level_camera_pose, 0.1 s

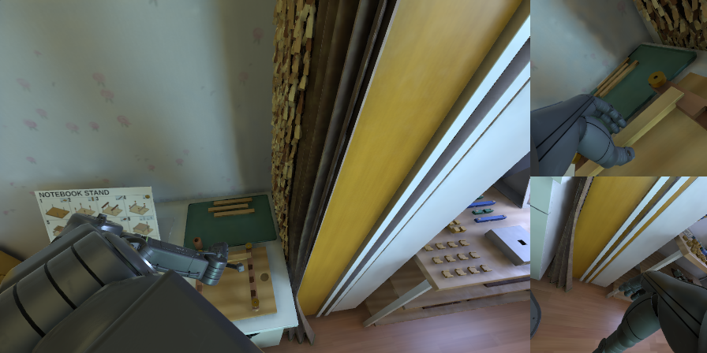R 312 861 -93, -3 100 -9, 31 10 95, 81, tips 13 -10 103, 18 89 104, 3 90 105, -11 90 102, -24 88 86. L -151 767 342, 0 100 4, 14 4 -99, 27, tips 12 -19 105, 20 -58 105, 5 -59 105, -9 -33 53, -18 -33 47. Base. Head 35 45. Camera 1596, 0 70 71, 100 0 0
R578715227497600491531510595081t500500500i500500500m500500500r500500500l500500500 L462692336500600504514504401027t500500500i500500500m500500500r500500500l500500500 B500500500 E500500

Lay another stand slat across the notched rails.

Li500499501r500500503l501500502 E499500
